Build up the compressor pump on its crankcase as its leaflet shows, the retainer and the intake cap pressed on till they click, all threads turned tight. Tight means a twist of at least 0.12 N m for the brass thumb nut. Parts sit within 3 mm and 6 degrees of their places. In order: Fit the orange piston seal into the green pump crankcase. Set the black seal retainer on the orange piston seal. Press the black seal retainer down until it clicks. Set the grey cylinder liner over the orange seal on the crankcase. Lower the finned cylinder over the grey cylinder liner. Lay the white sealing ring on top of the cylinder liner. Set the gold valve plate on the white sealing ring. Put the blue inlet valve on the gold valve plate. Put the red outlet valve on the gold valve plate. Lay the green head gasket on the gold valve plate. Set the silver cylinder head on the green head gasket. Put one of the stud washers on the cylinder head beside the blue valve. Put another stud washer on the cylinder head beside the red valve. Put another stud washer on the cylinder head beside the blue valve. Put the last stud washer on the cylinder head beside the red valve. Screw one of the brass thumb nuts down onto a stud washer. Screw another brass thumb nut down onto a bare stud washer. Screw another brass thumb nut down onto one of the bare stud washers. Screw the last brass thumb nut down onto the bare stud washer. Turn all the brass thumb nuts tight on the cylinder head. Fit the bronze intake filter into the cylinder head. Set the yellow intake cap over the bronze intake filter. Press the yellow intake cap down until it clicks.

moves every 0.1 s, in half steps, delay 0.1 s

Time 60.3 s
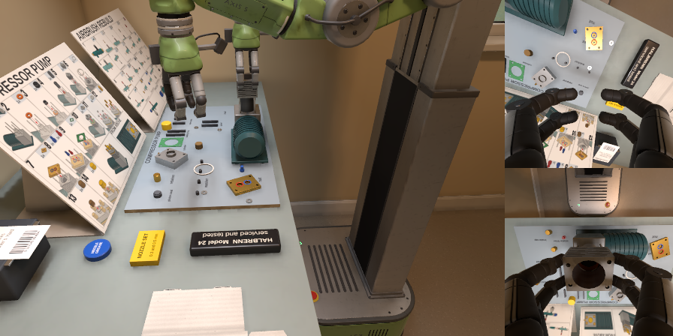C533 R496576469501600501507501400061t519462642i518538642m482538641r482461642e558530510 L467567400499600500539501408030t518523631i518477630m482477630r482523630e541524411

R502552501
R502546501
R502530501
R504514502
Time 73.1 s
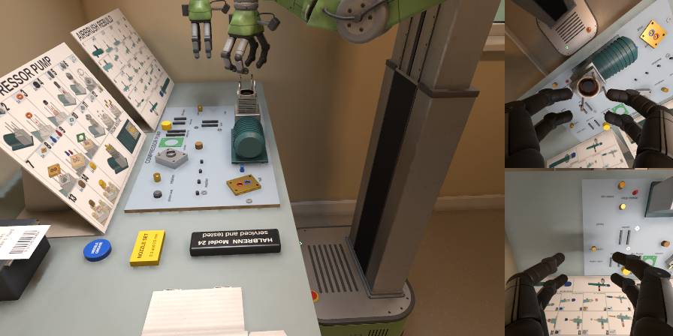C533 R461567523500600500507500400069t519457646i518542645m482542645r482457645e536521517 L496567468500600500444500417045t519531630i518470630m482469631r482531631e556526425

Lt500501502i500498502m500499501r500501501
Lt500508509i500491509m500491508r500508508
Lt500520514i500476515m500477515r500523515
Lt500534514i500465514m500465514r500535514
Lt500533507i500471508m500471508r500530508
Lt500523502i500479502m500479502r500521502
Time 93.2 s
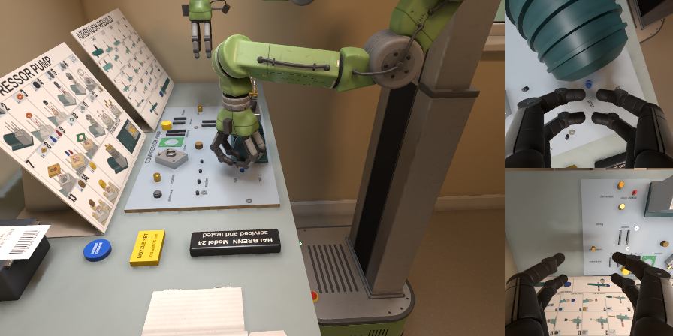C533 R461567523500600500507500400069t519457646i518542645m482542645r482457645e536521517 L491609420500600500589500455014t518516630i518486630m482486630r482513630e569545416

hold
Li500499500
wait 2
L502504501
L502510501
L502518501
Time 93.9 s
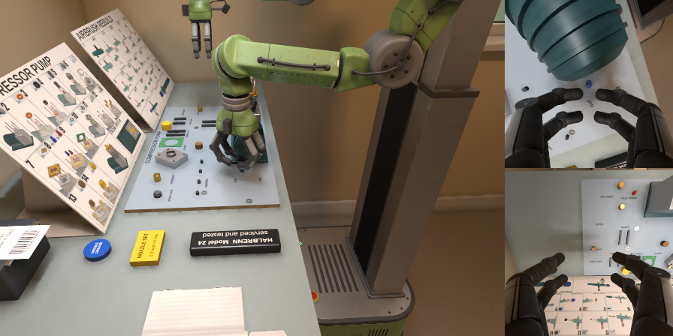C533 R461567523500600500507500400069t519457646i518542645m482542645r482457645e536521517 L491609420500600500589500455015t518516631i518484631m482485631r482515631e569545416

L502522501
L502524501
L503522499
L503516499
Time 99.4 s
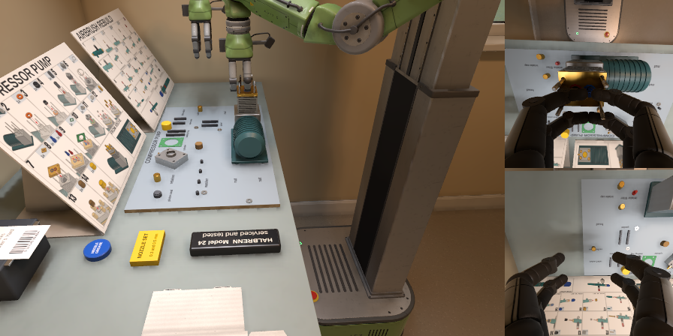C533 R461567523500600500507500400069t519457646i518542645m482542645r482457645e536521517 L492580466501600500506500400003t518510631i518491631m482494629r482506629e555532425

hold
Lt500496497i500506498
Li500505498m500503498r500497498
Lt500499499i500502499m500501499r500499499
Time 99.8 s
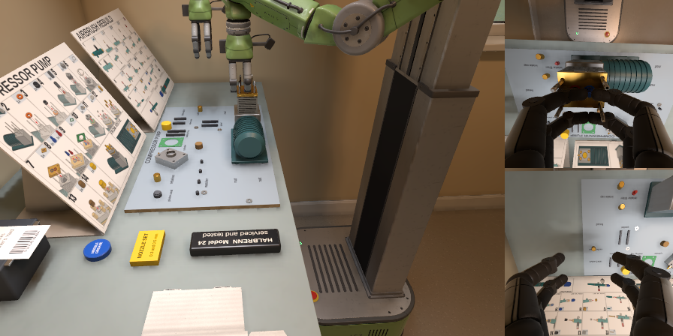C533 R461567523500600500507500400069t519457646i518542645m482542645r482457645e536521517 L492580466501600500506500400003t518510630i518491631m482494629r482506629e555532425

Lt500501501i500500499m500499500r500501500
L501498498t500502500i500499499m500499500r500501500
Lt500502500i500498500m500498500r500502500
Lt500503500i500498500m500497500r500503500
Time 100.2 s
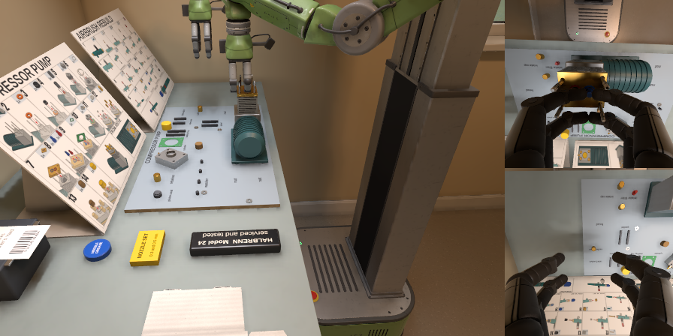C533 R461567523500600500507500400069t519457646i518542645m482542645r482457645e536521517 L492580466501600500506500400006t518512631i518489631m482492630r482507630e555532425

Lt500504500i500496500m500494500r500506500
Lt500502500m500494501r500506501
Lt500501500
R503500497500498500500t500502496i500498496m500498496r500502496 L503496499r500503501
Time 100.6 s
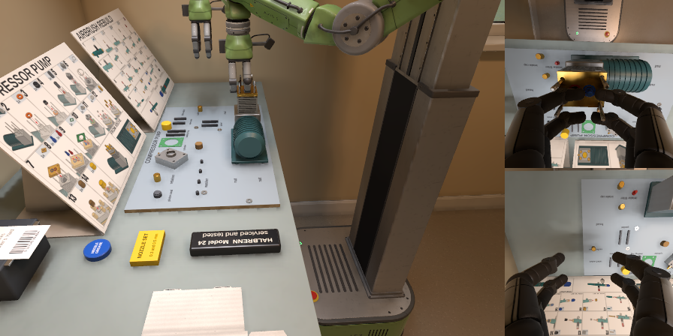C533 R461567523500600500507500400069t519457646i518542645m482542645r482457645e536521517 L492580466501600500506500400013t518515631i518486631m482487630r482513630e555532425

R511506489500490500500t500506491i500492489m500492489r500508489 L503484499
R524516479498476499500t500511487i500489486m500489486r500512486 L503468497
R544534462496456500500t500511489i500489490m500489490r500511490 L500446489m500499500
R560548445495436502500t499508493i500490495m500490495r500510495 L493434475
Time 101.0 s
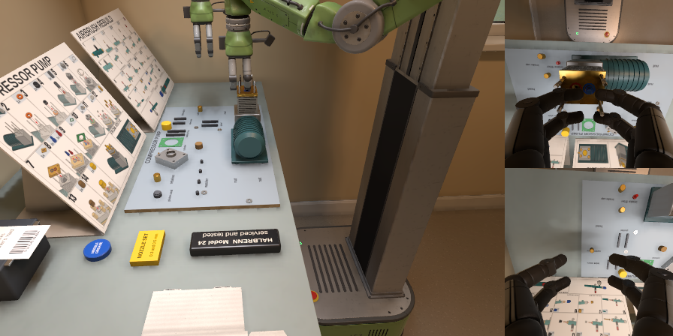C533 R464570520500600499519499402050t519466635i518532634m482532634r482468634e541523516 L492575466501600500506500400014t518515631i518485631m482486630r482515631e555529425

R573560433492422503500i500490498m500490498r500509498 L480452440
R580564427492414503500t500503499i500488499m500489499r500512499 L467478402
R581566425492412503500t500504500i500495500m500494500r500505500 L458494383
R579566424491412505500t500506500i500495500m500495500r500505500 L455498379
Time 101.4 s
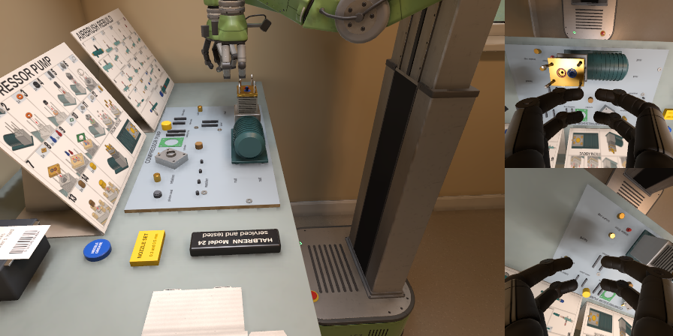C533 R479582507500600494569496428032t518473630i518520631m482521631r482479631e557528514 L487567451501600501506501400014t518515631i518485631m482485630r482515631e554525421

R578568426491414507500t500507500i500496500m500496500r500504500 L455500379
R577568428490416509500t500507500i500499500m500499500r500501500 L456500382
R572568437492424508500t500501499i500496498m500495498r500504498 L457500380
R558568448492438508500t500501500i500498500m500498500r500502500 L458500381
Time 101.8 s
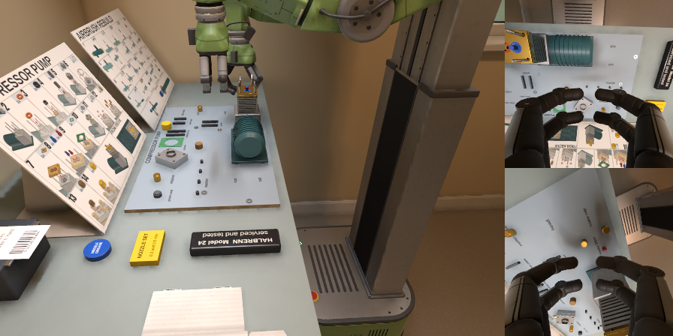C533 R495597491501599489598497482021t518481631i518517631m482517631r482483631e571532516 L477567427501600501506501400014t518515631i518485631m482485630r482515631e550523417

R537558468494464504500t500501500i500499500m500499500r500500501 L460498388
R514542486497486503500t500504499i500496499m500496499r500504499 L463498400
R501522498t500503500i500500501m500500501r500500501 L470498425497500503500
Rt500502499i500498499m500498499r500503498 L483500452
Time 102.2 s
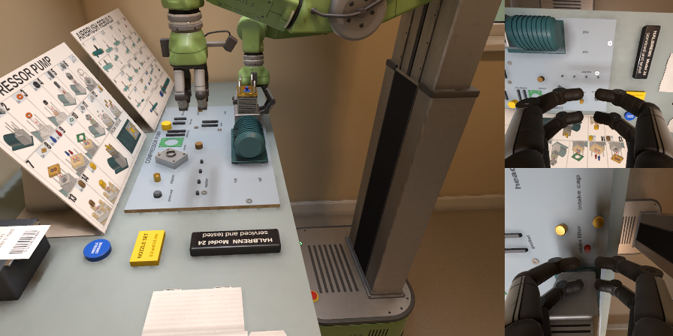C533 R501608485500599486600500506016t518482630i518514630m482514630r482485630e573534518 L469567404501600501506501400014t518515631i518485631m482485630r482515631e543522412

R502500501t500501501i500502501m500502501r500499501 L494500478
hold
R504498502t500501501
Rr500499500
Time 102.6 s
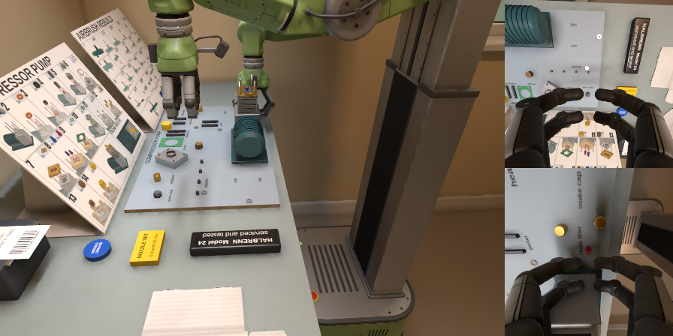C533 R501608485500599486600500505015t518484631i518515630m482515631r482485631e573534518 L467567400500600500506500400014t518515631i518485631m482485630r482515631e542522412

hold
hold
hold
L502498501
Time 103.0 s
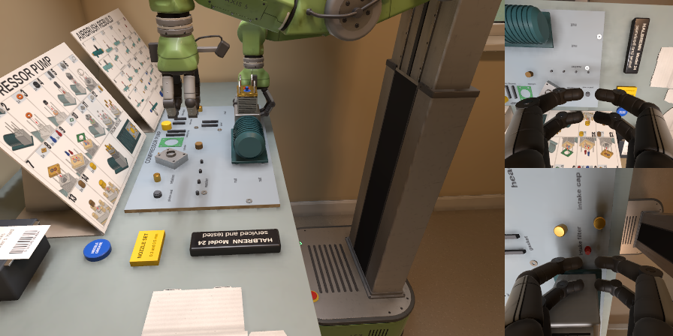C533 R501608485500599486600500505015t518485631i518516631m482515631r482485630e573534518 L467567400500600500506500400014t518515631i518485631m482485630r482515631e542522412

hold
L503498503
hold
hold
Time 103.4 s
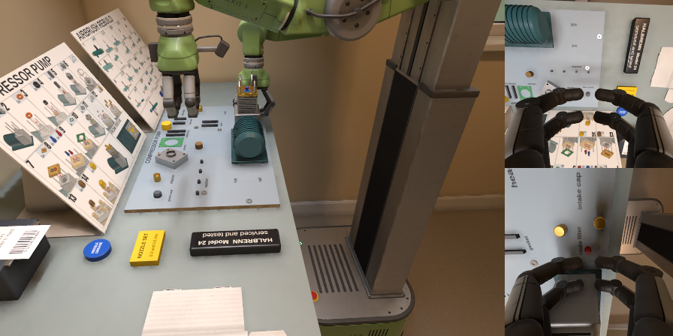C533 R501608485500599486600500505015t518485631i518516631m482515631r482485630e573534518 L467567400500600500506500400014t518515631i518485631m482485630r482515631e542522412

hold
R500504500
R500510500
R502518501
R502524501
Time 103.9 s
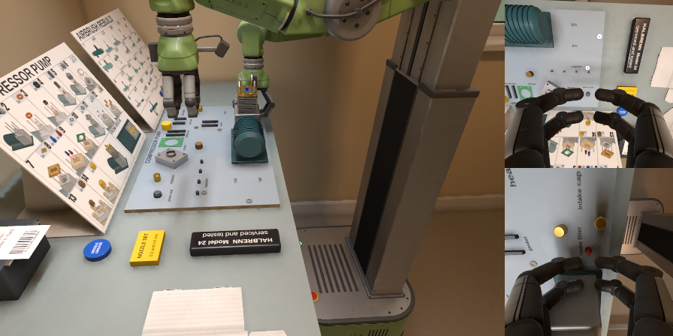C533 R501609485500599486600500505015t518485631i518516631m482515631r482485630e573535517 L467567400500600500506500400014t518515631i518485631m482485630r482515631e542522412

R502524501
R500522500
R502516501
R500510500500500500500
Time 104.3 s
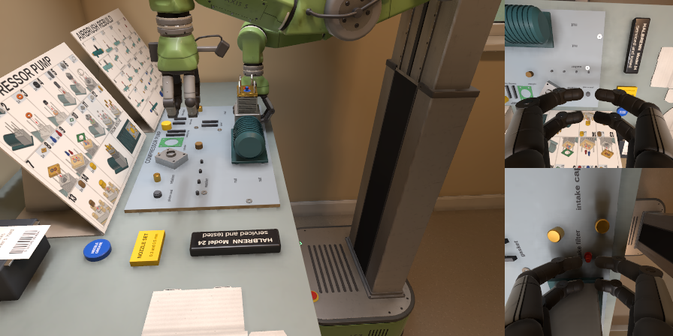C533 R501615485501599486600500505015t518485631i518516631m482515631r482485630e572536517 L467567400500600500506500400014t518515631i518485631m482485630r482515631e542522412

hold
hold
hold
Rt500505500i500495500m500495500r500505500
hold
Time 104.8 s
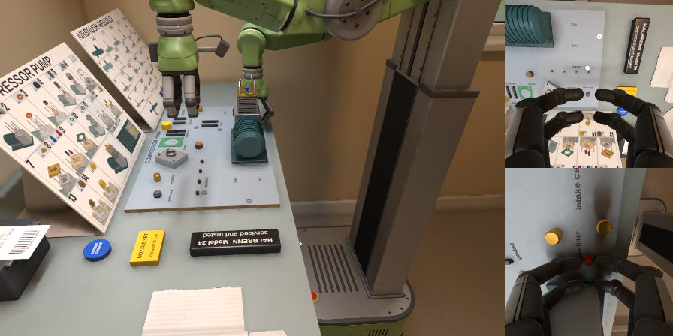C533 R501615485501599486600500505015t518485631i518516631m482515631r482485630e572536517 L467567400500600500506500400014t518515631i518485631m482485630r482515631e542522412

Rt500505500i500495500m500495500r500505500
Rt500504500i500495500m500495500r500505500
Rt500499500i500499500m500495500r500505500
Rm500495500r500505500
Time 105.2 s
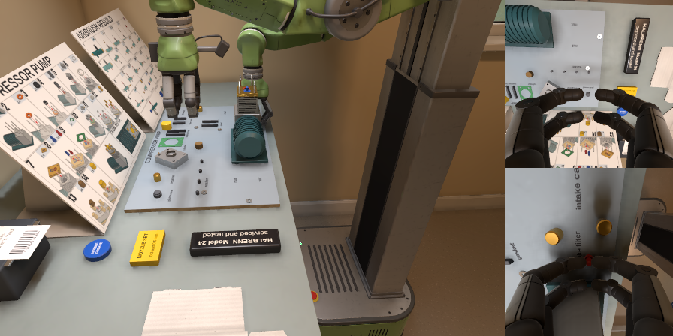C533 R501615485501599486600500505005t518490631i518511631m482509631r482491631e572536517 L467567400500600500506500400014t518515631i518485631m482485630r482515631e542522412

Rt500501499i500498499m500499499r500501499
Rt500504497i500495497m500497497r500503497
Rt500505497i500492496m500495496r500505496
hold
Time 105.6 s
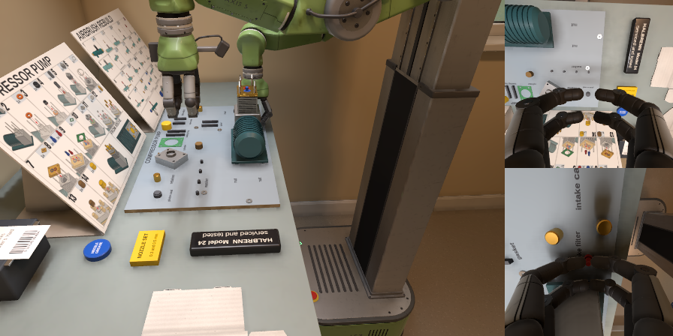C533 R501615485501599486600500505004t518490630i518510631m482507630r482493630e572536517 L467567400500600500506500400014t518515631i518485631m482485630r482515631e542522412

hold
hold
R502486501
R502468505
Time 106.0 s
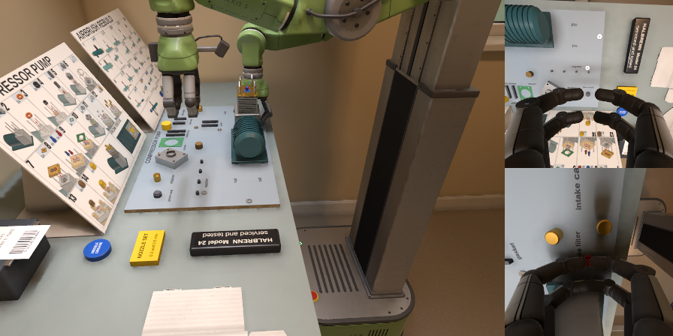C533 R501615485501599486600500505003t518490630i518509630m482506629r482494629e572536517 L467567400500600500506500400014t518515631i518485631m482485630r482515631e542522412

R501442518
R500420532500504500500
R500404541502524496500
R499398539505548493500
